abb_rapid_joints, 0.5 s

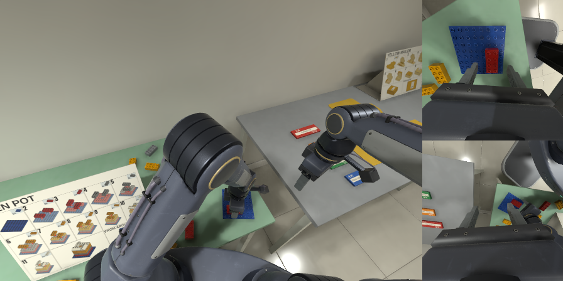R joints -3 0 4 112 -21 72 -26, 347 -244 294, 0 0 -100, -65 76 0, 66. L joints -58 58 -23 108 9 30 125, 344 -54 57, 0 0 -100, -100 0 0, 66. Torso joints 507. Base. Camera 50 6 759, 67 7 -74, 10 -99 0
T_ROB_R: MoveAbsJ [-3.5,-0.2,3.8,112.3,-20.9,71.7,-26.2], vmax, fine, tool0;
T_ROB_R: g_MoveTo 66.1;
T_ROB_L: MoveAbsJ [-57.7,57.7,-22.7,108.5,8.6,30.2,124.8], vmax, fine, tool0;
T_ROB_L: g_MoveTo 66.4;
Set_torso [506.6];
Set_base [0.0,0.0,0.0];

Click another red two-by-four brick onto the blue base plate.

T_ROB_R: MoveAbsJ [-3.6,-0.1,3.9,112.2,-21.1,71.7,-26.1], vmax, fine, tool0;
T_ROB_L: MoveAbsJ [-51.6,51.4,-15.9,114.3,-6.1,28.4,97.5], vmax, fine, tool0;
Set_base [0.2,0.0,0.0];
